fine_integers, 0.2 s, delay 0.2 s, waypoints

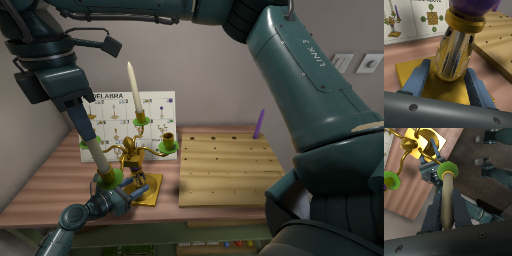R 411 -33 376, 1 -1 -100, -99 -16 -1, 16. L 502 -107 44, 28 -90 -33, -96 -29 0, 54. Base. Head -35 37. Camera 99 -50 566, 65 -46 -61, -58 -81 0
41064,-3308,37555,-23920,20324,-189,1594,50182,-10742,4403,16987,-12626,12125,5445,0,0,0,-6192,6512

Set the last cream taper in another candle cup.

41146,-3363,36812,-23942,20335,-200,11,50120,-10624,3840,17145,-12709,11935,5415,-6,-26,-4,-6095,6530
